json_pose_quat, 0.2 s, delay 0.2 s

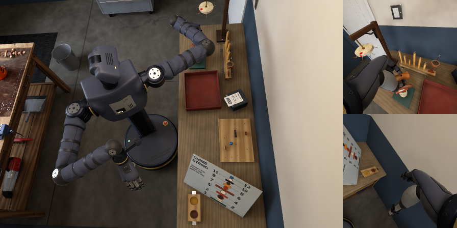R 496 -73 1263, 0 0 -100, 100 0 0, 96, tips 15 -12 123, 21 106 124, 4 106 125, -13 107 122, -28 104 102. L -200 630 1114, 41 13 -90, 31 -95 0, 7, tips 16 -31 124, 16 -62 125, 7 -45 63, -10 -43 56, -22 -42 51. Camera 783 125 2424, -39 7 -92, 43 90 -12
{"right": {"position": [0.496, -0.073, 1.263], "rotation": [0.000, -0.707, -0.707, 0.000], "gripper": 0.096, "thumb": [0.015, -0.012, 0.123], "index": [0.021, 0.106, 0.124], "middle": [0.004, 0.106, 0.125], "ring": [-0.013, 0.107, 0.122], "little": [-0.028, 0.104, 0.102]}, "left": {"position": [-0.200, 0.630, 1.114], "rotation": [0.033, -0.963, -0.156, -0.218], "gripper": 0.007, "thumb": [0.016, -0.031, 0.124], "index": [0.016, -0.062, 0.125], "middle": [0.007, -0.045, 0.063], "ring": [-0.010, -0.043, 0.056], "little": [-0.022, -0.042, 0.051]}}

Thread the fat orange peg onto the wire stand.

{"right": {"position": [0.497, -0.074, 1.263]}, "left": {"position": [-0.231, 0.632, 1.113], "rotation": [0.035, -0.963, -0.157, -0.215], "gripper": 0.000, "thumb": [0.018, -0.048, 0.119], "index": [0.018, -0.046, 0.119], "little": [-0.021, -0.041, 0.051]}}
